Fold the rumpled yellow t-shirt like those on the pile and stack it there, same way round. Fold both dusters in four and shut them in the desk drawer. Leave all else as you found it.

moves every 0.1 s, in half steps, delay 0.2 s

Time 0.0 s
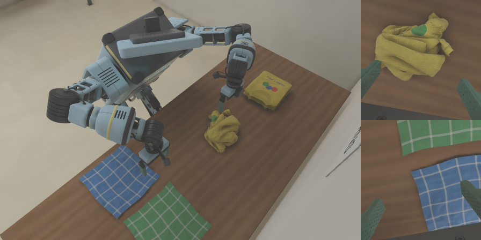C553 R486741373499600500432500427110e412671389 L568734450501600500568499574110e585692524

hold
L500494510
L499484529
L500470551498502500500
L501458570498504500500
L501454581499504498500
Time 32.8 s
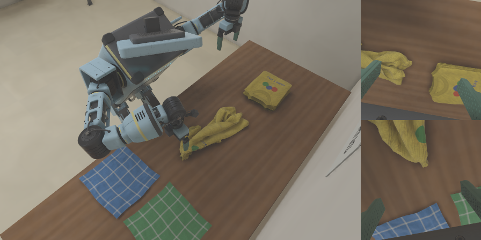C553 R508739401507600505561500421110e433706376 L568698514503600496574500567110e580682581

R501504502500508500500
R503506505500516500494
R502508509501526502500
R503510511501534502495e506494499
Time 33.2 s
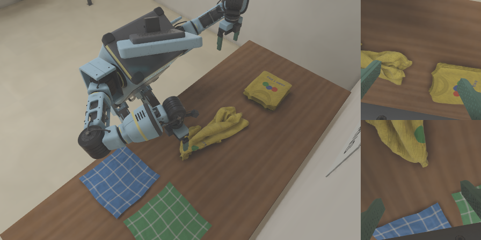C553 R508740402507600505554500416104e434706376 L568698514503600496574500567110e580682581

R503510513500536502500e506494501
R503510513500538502496e508496502
R503510511501538502500e508498502
R503510511501536502496e510498502
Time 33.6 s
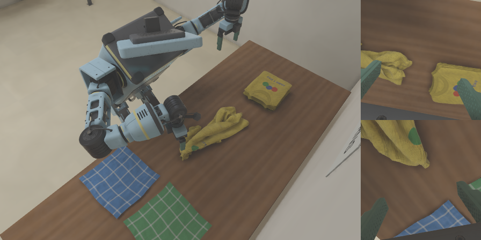C553 R509742404506600503531501405096e435705376 L568698514503600496574500567110e580682581

R503510513501536502500e510496502
R503510513500538502496
R503510511500538502500
R503512511501536504495
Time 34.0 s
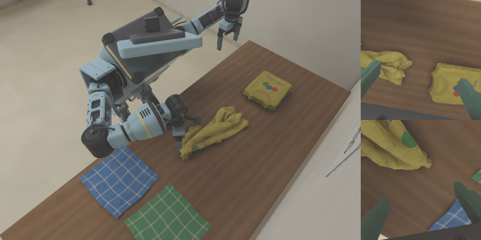C553 R509744407505600502503502400088e437705377 L568698514503600496574500567110e580682581

R503512511501536504500
R503510513501538502496
R503510513501538502500
R503510513500536502496
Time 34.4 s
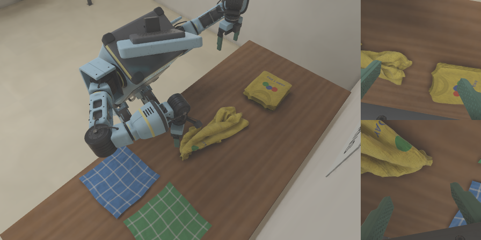C553 R510747410503600501471502404079e439705377 L568698514503600496574500567110e580682581

R503510511500536502500
R503510511501538502496e508496500
R503512513501538502500e507490504
R503512513500536502500e510496502
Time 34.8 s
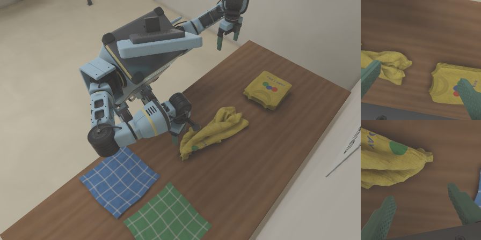C553 R511749412501600500448501415071e442705378 L568698514503600496574500567110e580682581

R501514513500536502500e510500502
R503514511500536500495e508500502
R503516511500538500500e504504499
R502518511502538500500
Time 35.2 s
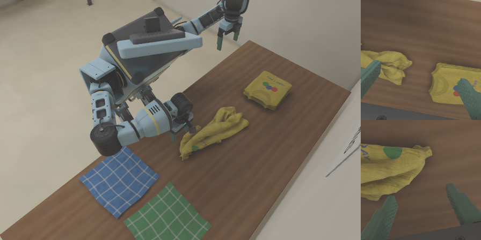C553 R511752415500600500424500435066e444704378 L568698514503600496574500567110e580682581

R502518511500536500500
R501518513500536500496
R503518513500538500500
R503518513500538500500
